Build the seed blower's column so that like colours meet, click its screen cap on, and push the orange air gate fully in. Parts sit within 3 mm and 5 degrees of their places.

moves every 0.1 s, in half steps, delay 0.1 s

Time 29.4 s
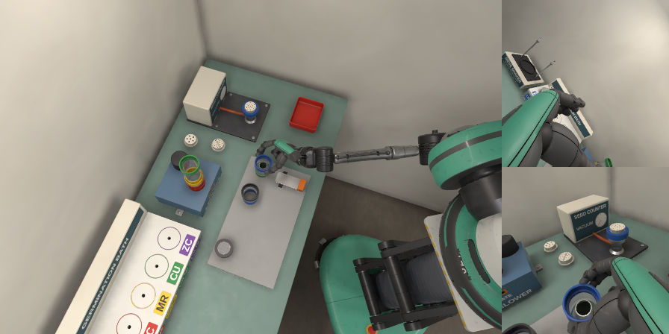C566 R509776375434571476466500594051t515512624i524578625m506579625r490540561l479541555e635745372 L530687234454502589588486546096t515512623i521394624m504394625r487393622l472396602e633744194

R500430500e493490519
R500436500r500501497l500500498e492492515
R500456500e493494511
R500476500
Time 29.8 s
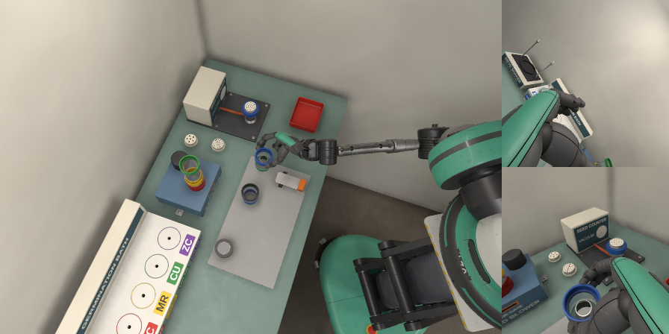C566 R510765375434571476466500594051t515512624i524578625m506579625r490541558l478541553e634744375 L530687234454502589588486546096t515512623i521394624m504394625r487393622l472396602e633744194

Rr500501498l500501499
hold
hold
R487486498500498500500
R473470494500494500500
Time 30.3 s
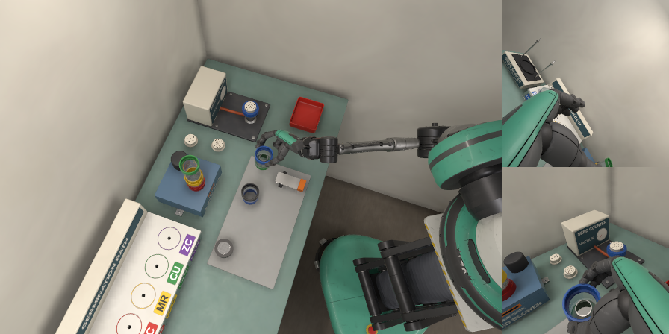C566 R510763375434571476466500594051t515512624i524578625m506579625r490542556l478542551e633744376 L530687234454502589588486546096t515512623i521394624m504394625r487393622l472396602e633744194

R455448491501492498500
R442436488501488498500e428488530
R433424487501486498500e416482532
R431422487501486498500e413476529
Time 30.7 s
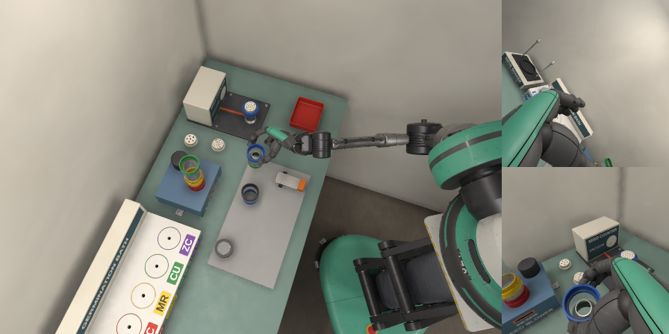C566 R502754373436572473461500592051t515512624i524578625m506579625r490542556l478542551e624743379 L530687234454502589588486546096t515512623i521394624m504394625r487393622l472396602e633744194

R431420485500486500500e411474523
R429420486500486500500
R429420486499484498500
R429418486502484499500
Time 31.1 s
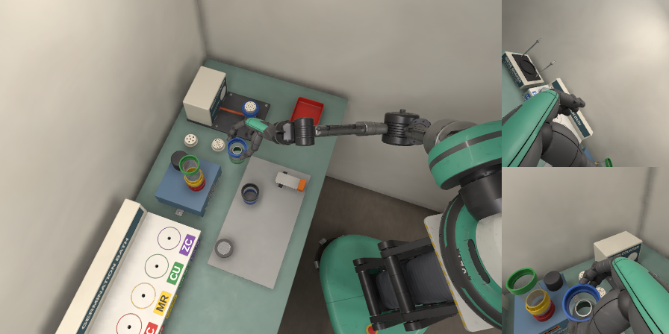C566 R488739370440573467452500588051t515512624i524578625m506579625r490542556l478542551e606738384 L530687234454502589588486546096t515512623i521394624m504394625r487393622l472396602e633745194

R428428484502486499500
R428440482500490500500
R425458481500492500500
R427478478500494500500
